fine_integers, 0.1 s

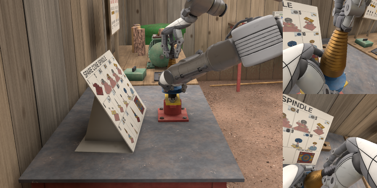R 616 -80 255, 0 2 -100, 82 -58 -1, 14, tips 16 32 134, 26 64 136, 4 61 135, -11 47 60. L 607 -74 123, -21 -69 -69, -93 36 -7, 43, tips 13 -13 133, 26 -96 135, 7 -49 67, -11 -47 60. Base. Camera 665 1177 474, 6 -96 -29, -100 -5 -3
61555,-7950,25533,-27776,-14355,-94,1440,1553,3192,13373,2568,6425,13567,375,6079,13540,-1071,4652,6044,60650,-7398,12259,13523,-20294,6581,4255,1252,-1329,13344,2622,-9551,13468,696,-4857,6730,-1085,-4695,6022,0,0,0

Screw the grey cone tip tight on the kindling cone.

61419,-7850,25635,-30711,-6628,61,53,1730,5360,12689,2339,4982,13040,602,4596,12794,-1070,4585,6078,60755,-7422,12317,13573,-20236,6471,2755,452,-6229,11745,2168,-3741,11685,696,-4856,6725,-1085,-4701,6021,0,9,6
